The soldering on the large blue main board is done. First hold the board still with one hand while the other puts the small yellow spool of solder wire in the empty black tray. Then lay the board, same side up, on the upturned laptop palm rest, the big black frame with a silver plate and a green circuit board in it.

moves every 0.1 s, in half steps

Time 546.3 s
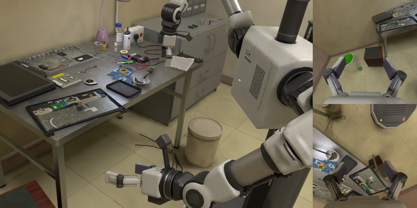C530 R526634573500600500515500401096e571535619 L493633390422532553562535570096e585555350

R503500501 L503498501
R498502505501508502500
R490506513501520502500
R482512523502536504500
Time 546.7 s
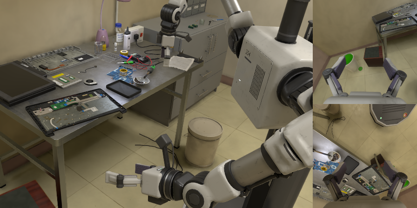C530 R524635574499600501506501400096e571536620 L493633390422532553562535570096e585555350

R473518533502552506500
R470524541503564507500
R467526545504570509500
R466526547505572511500
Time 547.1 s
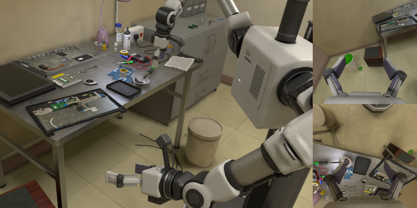C530 R517640583495600504462502408096e570545626 L493633390422532553562535570096e585555350

R464526548506572513500
R465526545504572514500
R467524545502572514500
R466524547501572517500
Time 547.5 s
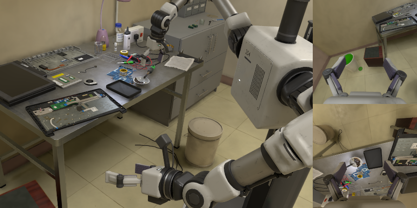C530 R511645591490599508425498434096e569553630 L493633390422532553562535570096e585555350

R467524549501570517500
R469524548499570518500
R469524548498572520500
R467524549499572522500
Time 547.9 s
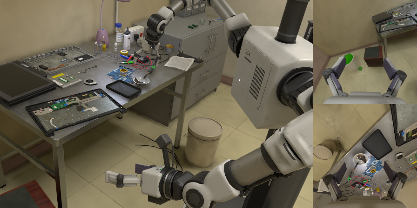C530 R503650600484598514403487478096e569560634 L493633390422532553562535570096e585555350

R467526551497570523500
R469524550495568524500
R469524550493568525500
R470524552492568527500
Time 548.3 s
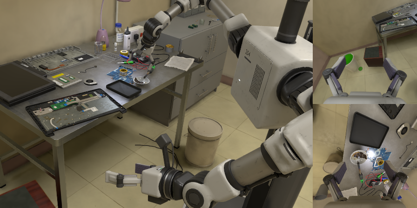C530 R496657612476595520410470532096e568566635 L493633390422532553562535570096e585555350

R470524552490568528500
R472524551491566530500
R470524552489564531500
R470524552488564533500
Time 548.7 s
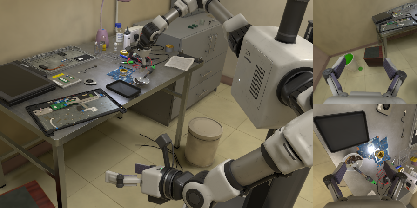C530 R489662623468591526442459571096e567570636 L493633390422532553562535570096e585555350

R473524553486564534500
R474524555483562536500
R474524555481560537500
R476524556479560537500
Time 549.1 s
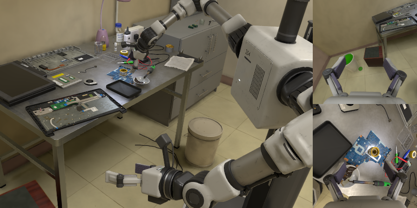C530 R483668634459586531489461592096e566574637 L493633390422532553562535570096e585555350

R478524555479558537500
R478522555476554536500
R480522554476550536500
R483520551476546534500
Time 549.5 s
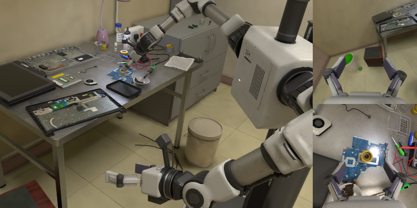C530 R479674645451580534532480593096e564577636 L493633390422532553562535570096e585555350

R486518548476542530500
R489514540480536524500
R493510529486524517500
R498504516490514513500
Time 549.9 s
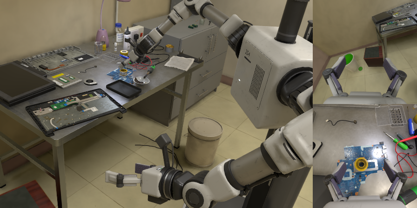C530 R476677653447577535554499584096e560579635 L493633390422532553562535570096e585555350

R501498506496506506500
hold
hold
hold
hold
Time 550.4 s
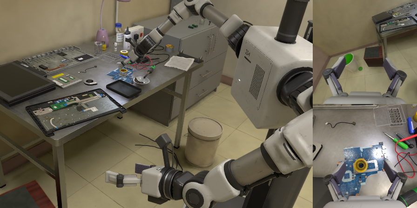C530 R476677653446577535555500584096e560579635 L493633390422532553562535570096e585555350

hold
R504496500
R506494499
hold
hold
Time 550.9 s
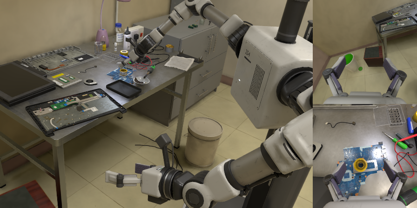C530 R476677653446577535555500584096e561579636 L493633390422532553562535570096e585555350

hold
R495510504501494502500
R490522507501488502500
R492528506500488500500
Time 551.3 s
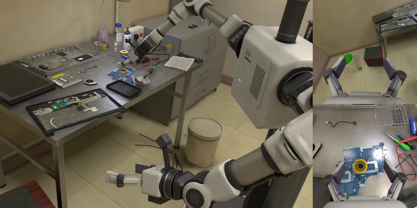C530 R475679654444576533552500586096e558579634 L493633390422532553562535570096e585555350

R494524502500490500500
R499518503500494500500
R500512500500496500500
R502510499
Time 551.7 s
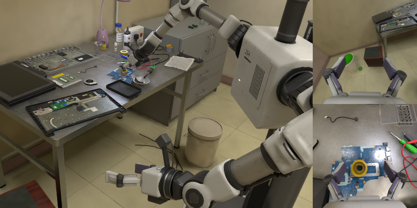C530 R474684655443576530547500588096e553581632 L493633390422532553562535570096e586555350

R504510498500498500500
R502510499
R502510499
R502510499
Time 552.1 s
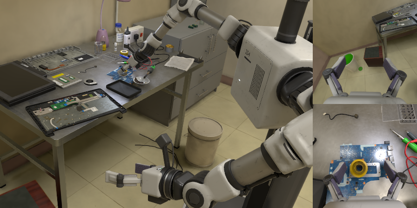C530 R474687655443576529546500589096e551581630 L493633390422532553562535570096e586555350

R504508498
hold
hold
hold
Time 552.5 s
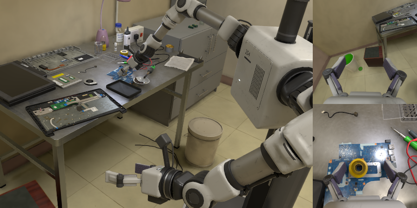C530 R474688655443576530546500589096e550582630 L493633390422532553562535570096e586555350

R502498499500500500485
hold
hold
hold
hold
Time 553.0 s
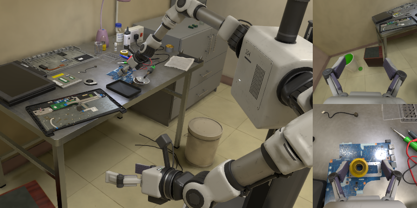C530 R474688655443576530546500589086e549582629 L493633390422532553562535570096e585555350

R504500498500500500494
hold
hold
R497490503
R492482506
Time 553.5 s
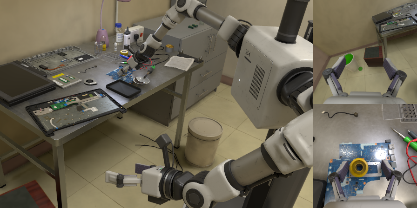C530 R474688655443576530546500589086e549582629 L493633390422532553562535570096e585555350

R490476507
R493474505501504502500
R497472503499506503500
R499472503499508503500
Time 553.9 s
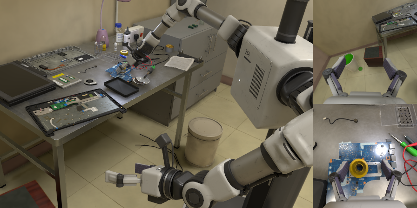C530 R472685656443576531548500588086e550580630 L493633390422532553562535570096e586555350

R501468502498510501500
R504464500500512500500
R504456500500514500500
R504452500500518500500
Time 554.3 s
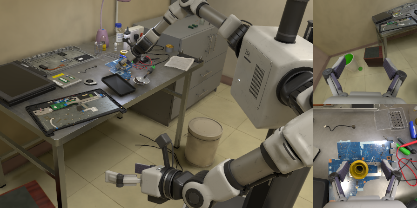C530 R472679657445576535554500584086e554578632 L493633390422532553562535570096e586555350

R506454498500518500500
R506460498500514500500
R504476498498508501500
hold
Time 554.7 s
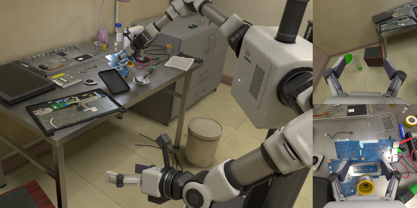C530 R472670657450576541563500578085e557575633 L493633390422532553562535570096e586555350

R503496501
R502496499500500500500
hold
R504496498
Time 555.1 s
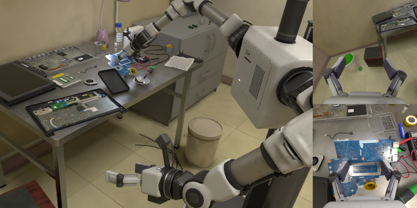C530 R472670657450577541563500577085e557575633 L493633390422532553562535570096e586555350

hold
hold
hold
R497504497501494502500
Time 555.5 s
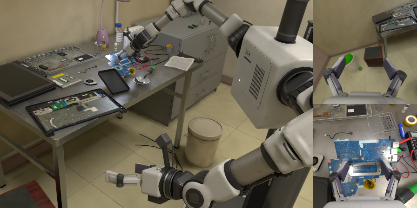C530 R472670657450576541563500577084e557575633 L493633390422532553562535570096e586555350

R489512496501488502500
R487520495503484501500
R491514495
R499504498501496502500
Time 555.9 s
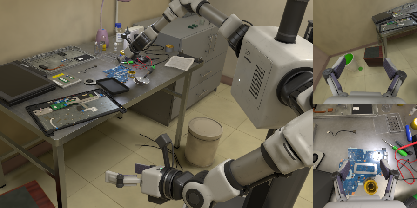C530 R470674656446576537557500582080e553576631 L493633390422532553562535570096e585555350

hold
hold
R499496492507490495460
R495498483512480488460
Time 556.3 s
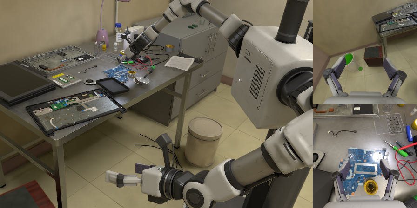C530 R469674656446575537555499584080e553576631 L493633390422532553562535570096e586555350

R490498472521468482460
R489496465527458477469
R487494460530450474500
R486496456531446471500
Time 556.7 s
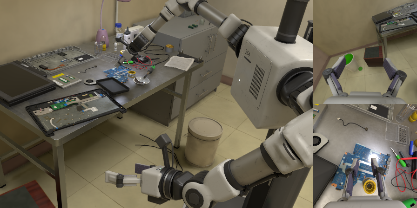C530 R467674649447577535528476593035e548573627 L493633390422532553562535570096e585555350

R485496454533446471500
R485498454533444471500
R486496456533444471500
R486498456533444471500
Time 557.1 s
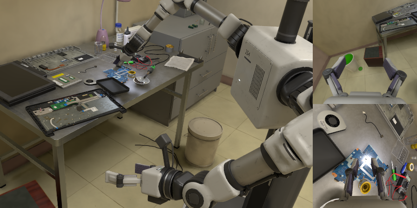C530 R463674640450580534484453587035e541569620 L493633390422532553562535570096e586555350

R486498456534444472500
R486496456534444472500
R486496456534444472500
R486498456534444472500
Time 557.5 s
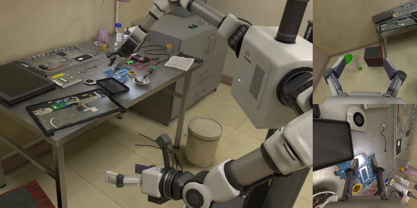C530 R460673631453581534443443559035e534567612 L493633390422532553562535570096e586555350

R486498456532444473500
R486496456531444471500
R486496456533444471500
R486498456534444472500
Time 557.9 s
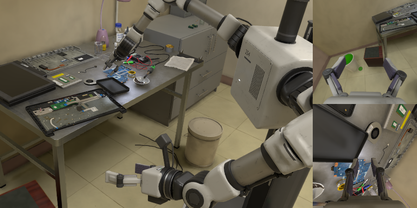C530 R457673624456582535419446523035e528565603 L493633390422532553562535570096e586555350

R486498456532444473500
R484498457532444473500
R484496457534444472500
R486498456534444472500
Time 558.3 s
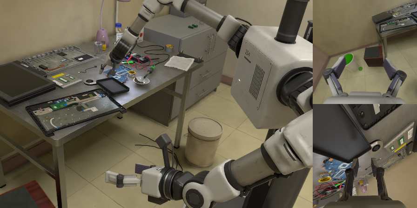C530 R452673614458582538410466472035e522564593 L493633390422532553562535570096e586555350

R487496460530446474500
R489498464528450475500
R492498471522462480500
R495498478514474487500
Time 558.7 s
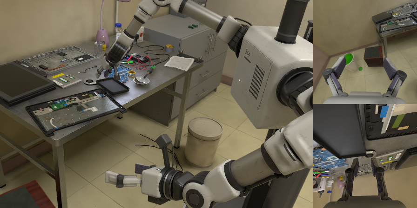C530 R450673606459582540422491438035e518564585 L493633390422532553562535570096e586555350

R498498490508486494500
hold
hold
hold
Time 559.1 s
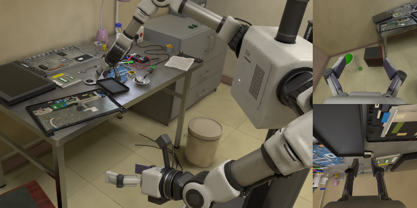C530 R449673605458581541425495434035e517564583 L493633390422532553562535570096e586555350

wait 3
R503500501
hold
hold
R503498501
hold
R500506504
R496522511
R493536514
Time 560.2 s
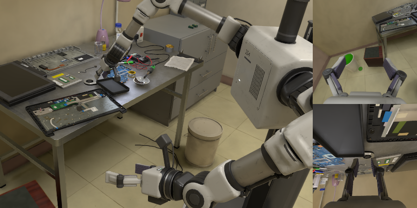C530 R449674605458581541425495434035e517566583 L493633390422532553562535570096e586555350

R496540511
R499538507
R501532502
R503524501
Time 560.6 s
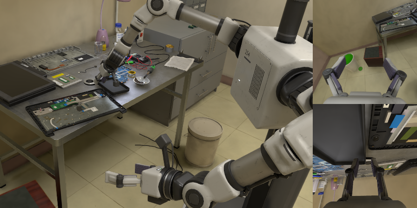C530 R447683607459582541425495434035e514573582 L493633390422532553562535570096e586555350

hold
hold
hold
hold
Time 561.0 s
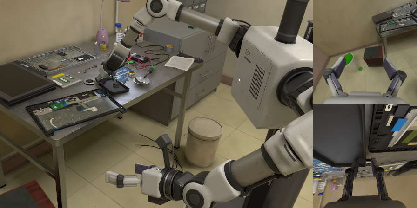C530 R447684607458581541425495434035e514574582 L493633390422532553562535570096e586555350

hold
hold
R502500499498500501466
hold
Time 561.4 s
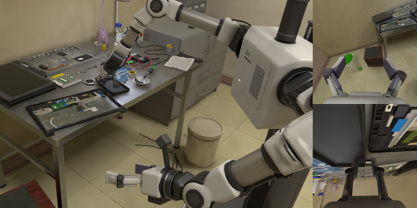C530 R447684607458581540425495434034e514574582 L493633390422532553562535570096e586555350

hold
R503502501
hold
hold
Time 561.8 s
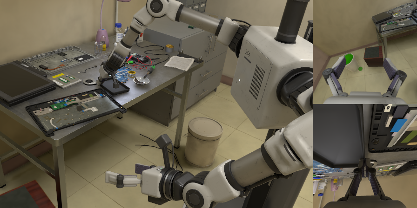C530 R447684607458581540425494434002e514574582 L493633390422532553562535570096e586555350

hold
hold
R503498503497500503500
R506494504492500508500
R507490506488500512500
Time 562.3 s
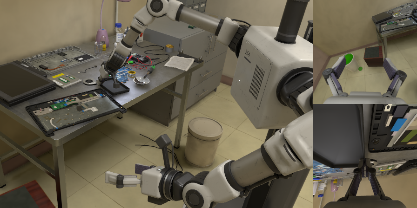C530 R447684607457581539425493434002e515574583 L493633390422532553562535570096e586555350

R507486506486500517500
R509484505483500520500
R509484505481500521500
R507484506478500520500
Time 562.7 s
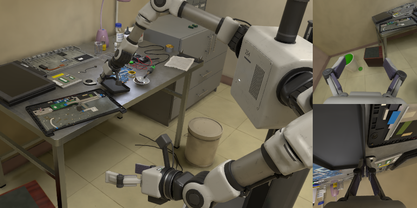C530 R449681608446579530428475435003e519571591 L493633390422532553562535570096e586555350

R507484506481500521500
R507486506482502519500
R506488504485502515500
R504488505490502511500
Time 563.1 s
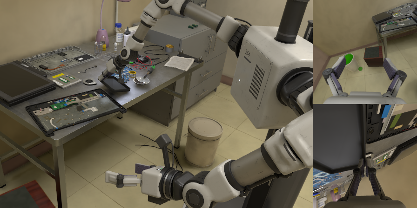C530 R449679609437575521432459439004e523570599 L493633390422532553562535570096e586555350

R505492502492500508500
R505494502494500507500
hold
R503494501495500504500
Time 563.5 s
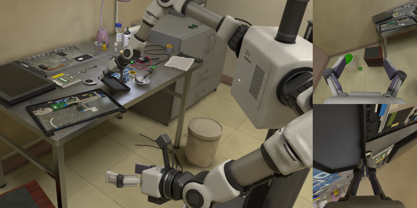C530 R450678610434573518434455440004e525570602 L493633390422532553562535570096e586555350

R503492503495502504500
R503492503496502506500
R505494502496500506500
R505494502496500506500
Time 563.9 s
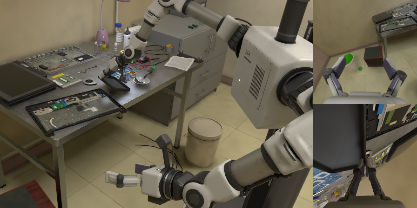C530 R450677610432571516435451442004e526569604 L493633390422532553562535570096e586555350

R505494502
R503494503495502504500
R503494503496500506500
R505494502496500506500
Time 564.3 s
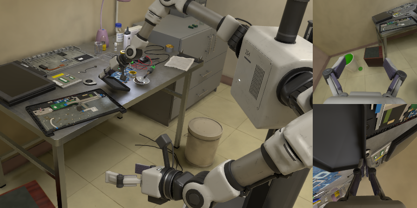C530 R451676610430570514436448443003e528569606 L493633390422532553562535570096e586555350

R505494502496500506500
R503494503
R503496501497500503500
R505498496500500500500
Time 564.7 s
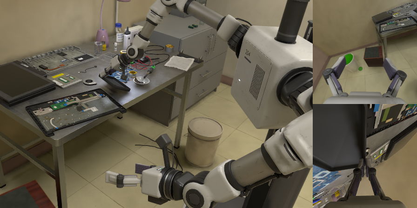C530 R451675611428569513437446444003e529569607 L493633390422532553562535570096e586555350

R507500491503500497500
R507502486506500493500
R507502486508500492500
R505500491
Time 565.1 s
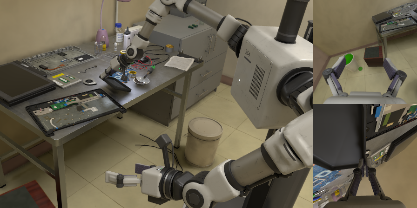C530 R452676608432571516435451442003e528568605 L493633390422532553562535570096e586555350

hold
hold
R510502493505496496500
R518508486509490492500
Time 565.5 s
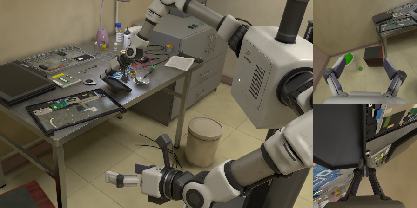C530 R453676608433572517435453440003e527567604 L493633390422532553562535570096e586555350

R524512479512484488500
R525514478514482487500
R527514477516480487500
R529516477518482486500
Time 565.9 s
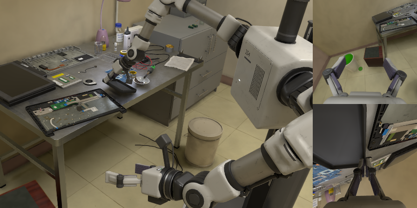C530 R458679603438577516439466428003e526566602 L493633390422532553562535570096e586555350

R528518475519482488500
R528520475519484488500
R520518481517490488500
R512514488518494490500
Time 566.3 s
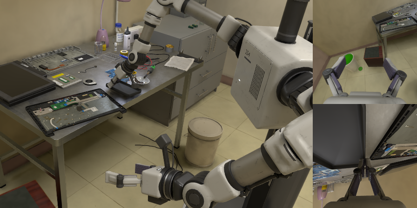C530 R463683598444581520445482419003e523566596 L493633390422532553562535570096e586555350

R506512493514496492500
R502510495512498493500
R500508496510500493500
R501508497509500496500
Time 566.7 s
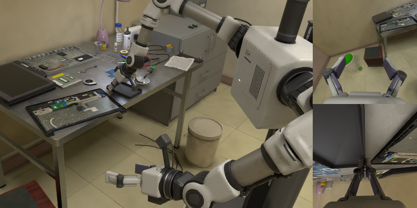C530 R463685597449582527445493416002e519567590 L493633390422532553562535570096e586555350

hold
hold
hold
R501498502501500502512
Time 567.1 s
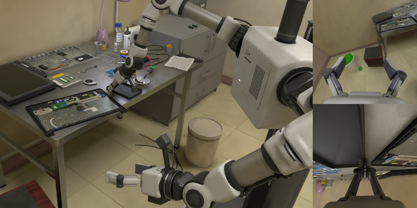C530 R463686597450582529445496416002e518568588 L493633390422532553562535570096e586555350

hold
hold
hold
hold
hold
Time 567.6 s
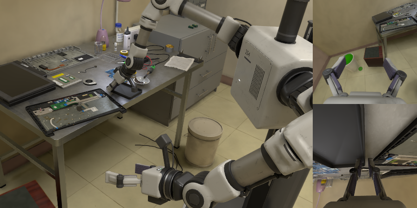C530 R463686597450581529446496416018e518568588 L493633390422532553562535570096e586555350

R503488501
R503470501
R501454502
R503450501
